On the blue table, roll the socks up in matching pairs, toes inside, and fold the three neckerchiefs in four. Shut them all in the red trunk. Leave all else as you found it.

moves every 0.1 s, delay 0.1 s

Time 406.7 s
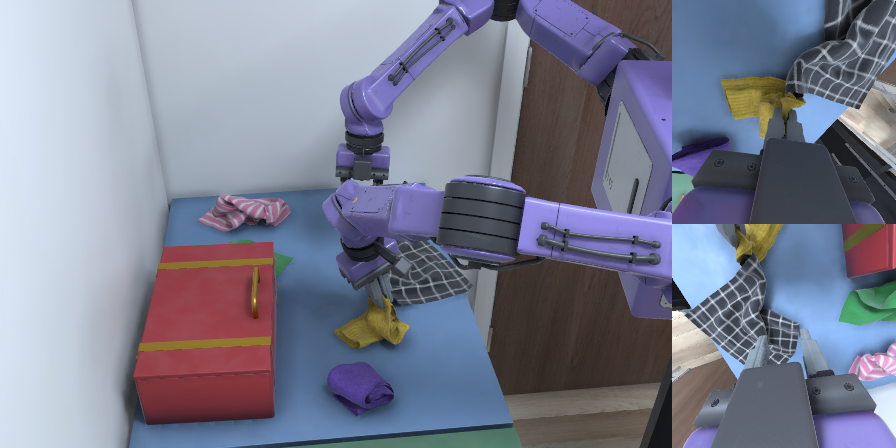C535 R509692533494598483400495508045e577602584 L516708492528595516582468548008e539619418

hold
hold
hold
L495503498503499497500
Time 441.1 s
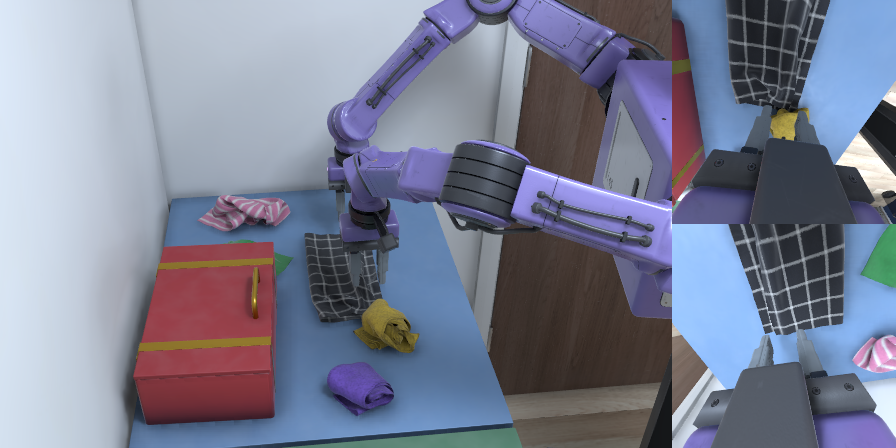C535 R506710558500600499400500502036e569601573 L512704501500600501599500512036e542612431

R494499498501523500500 L500485476504497500500
R495499499500524500500 L500485476504498500500
R495499499500524500500 L500486476504498501500
R494499499500524500500 L500486476504497500500
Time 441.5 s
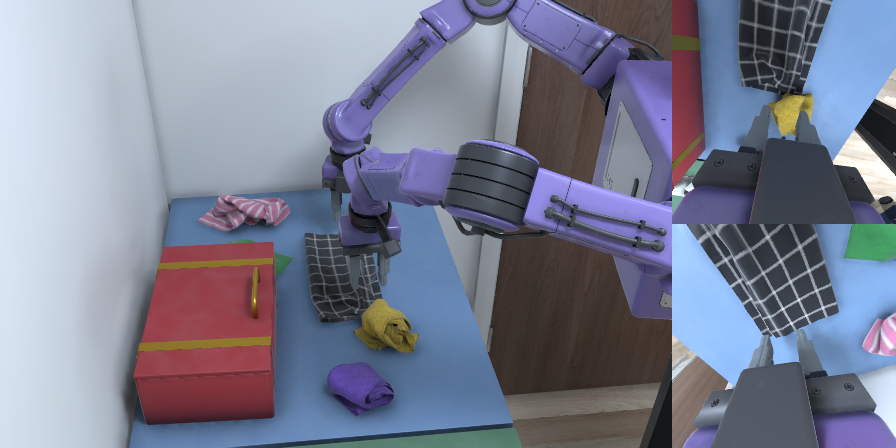C535 R504710558500600500404501527036e567601570 L512699494499600506599500515039e542607421

R494499498500524500500 L500486476504497500500
R494499498500523500500 L500486476504497500500
R495499499500523500500 L500486476504497500500e505491468
R495500499501523500500 L500486477504497501500e506492467
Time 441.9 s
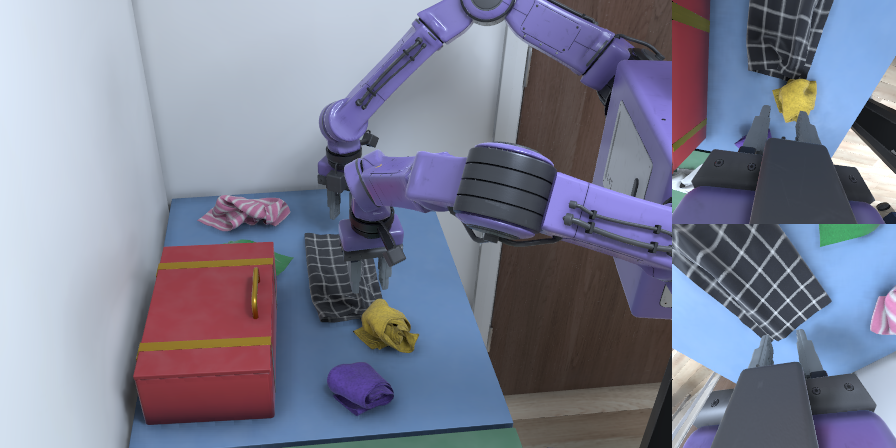C535 R502709557501600500414501551036e566600566 L511695486498599511598500518039e544602412

R495500499500524500500 L501489475504497501500
R495501499500524500500 L501492474504498501500
R495501499500524500500 L500495472504498500500
R495501499500523500500 L501496471503498500500
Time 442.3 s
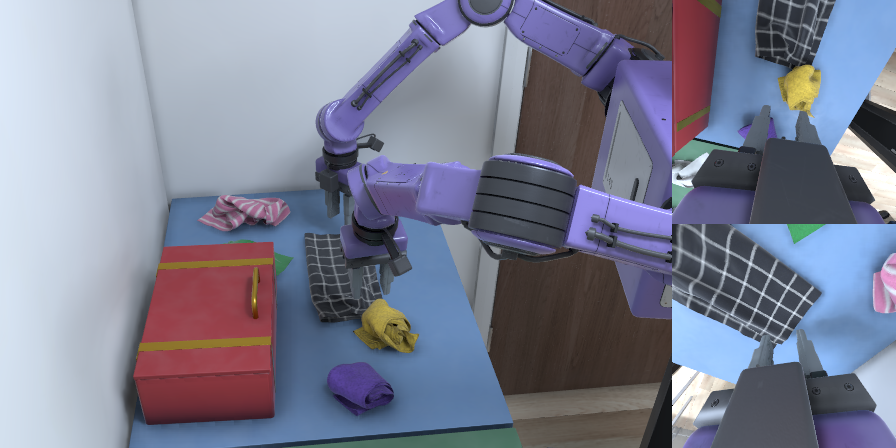C535 R500710557501600500431501572036e564600563 L512692478497599515598500521039e546601401

R495501499500523500500 L500496471503497500500
R495501499500523500500 L501496471503497501500
R495501499500524500500 L501496471504497501500
R496501499500524500500 L501496471504498501500e513503467
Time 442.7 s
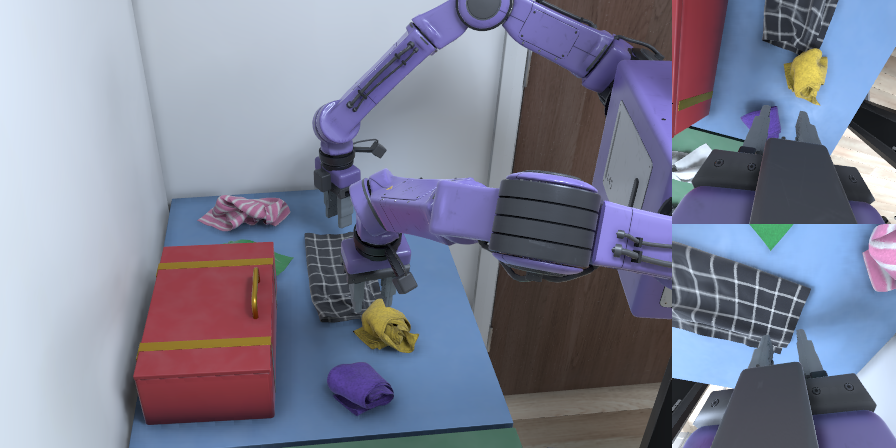C535 R499710557501600499451501587036e563601560 L512691469495598519597500524039e549600391

R496501499500524500500 L501496471504498501500e513505467
R496501499500523500500 L501496471503497500500e514505468
R495501499500523500500 L500496471503497501500
R496501499500522500500 L501496473503497500500
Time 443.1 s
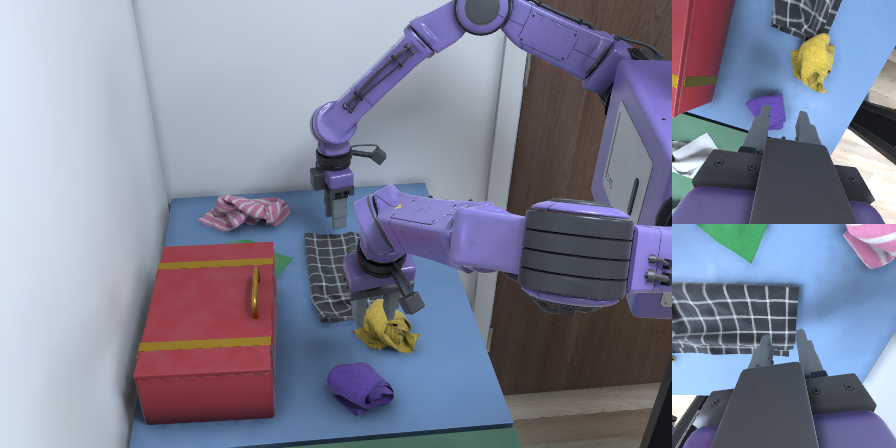C535 R497710556501600499476501597036e562601557 L512689459494597523596500527039e554601381

R497501499500516500500 L501497481
R498500500
L500500496500500500500
R500500501500501500500
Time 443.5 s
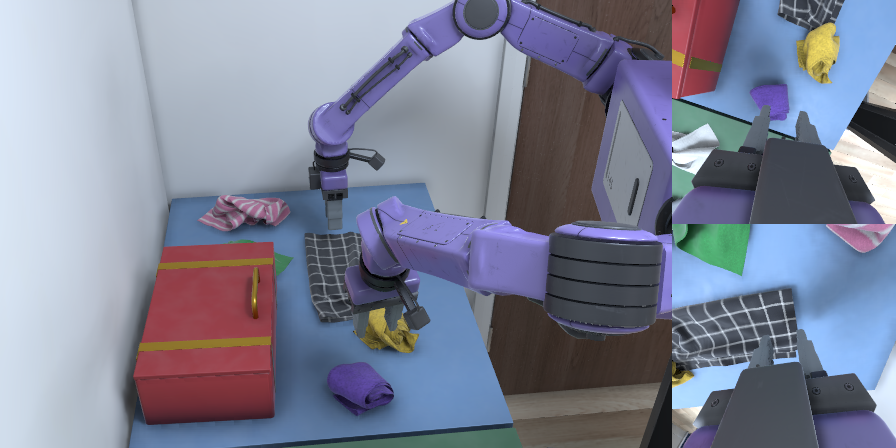C535 R497711556501600499490501599036e561602555 L512689454494597525596499528039e557602376

hold
hold
R501505499500500500497
R501511498500500500496
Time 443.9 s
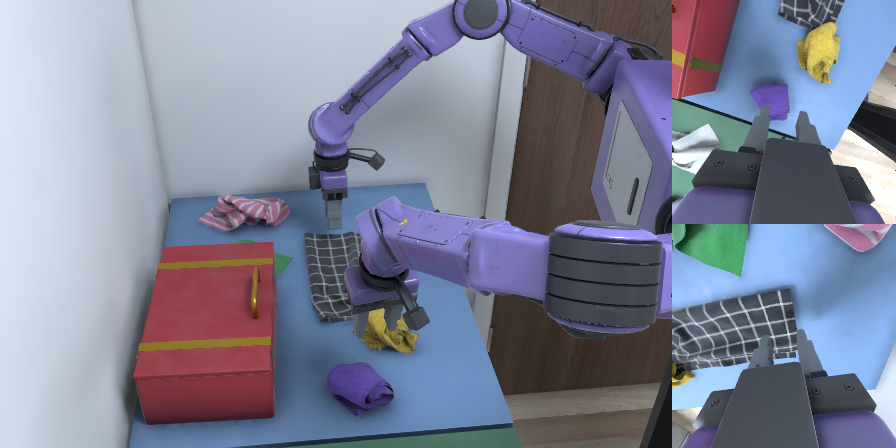C535 R497711556501600499490501599033e561602555 L512689454493597525596499528039e557602376

R502516498
R501517498 L500500500
R502518498
R502517498500500500497
